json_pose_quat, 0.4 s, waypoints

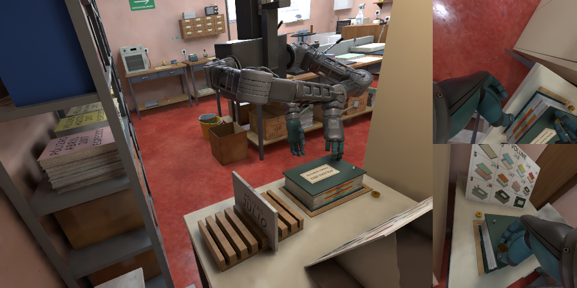R 486 -54 84, 1 0 -100, 63 -78 1, 16, tips 16 31 124, 25 63 125, 6 62 125, -11 43 56. L 343 -54 60, 80 -55 -25, 20 -14 97, 41, tips 15 -19 124, 21 -74 125, 4 -75 125, -13 -75 121. Base. Camera 918 -785 569, -78 43 -45, 54 83 -12
{"right": {"position": [0.486, -0.054, 0.084], "rotation": [0.002, 0.943, 0.334, 0.002], "gripper": 0.016, "thumb": [0.016, 0.031, 0.124], "index": [0.025, 0.063, 0.125], "middle": [0.006, 0.062, 0.125], "ring": [-0.011, 0.043, 0.056]}, "left": {"position": [0.343, -0.054, 0.060], "rotation": [0.545, 0.699, 0.365, 0.284], "gripper": 0.041, "thumb": [0.015, -0.019, 0.124], "index": [0.021, -0.074, 0.125], "middle": [0.004, -0.075, 0.125], "ring": [-0.013, -0.075, 0.121]}, "base": [0.000, 0.000, 0.000]}

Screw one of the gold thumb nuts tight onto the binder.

{"right": {"position": [0.486, -0.055, 0.086], "rotation": [0.002, 0.717, 0.697, 0.002], "gripper": 0.034, "thumb": [0.014, 0.022, 0.124], "index": [0.024, 0.071, 0.125], "middle": [0.006, 0.072, 0.125], "ring": [-0.011, 0.042, 0.061]}, "left": {"position": [0.342, -0.053, 0.060], "rotation": [0.544, 0.698, 0.368, 0.287], "thumb": [0.015, -0.018, 0.124], "index": [0.021, -0.075, 0.125], "middle": [0.004, -0.076, 0.125], "ring": [-0.012, -0.075, 0.121]}, "base": [0.000, 0.000, 0.001]}
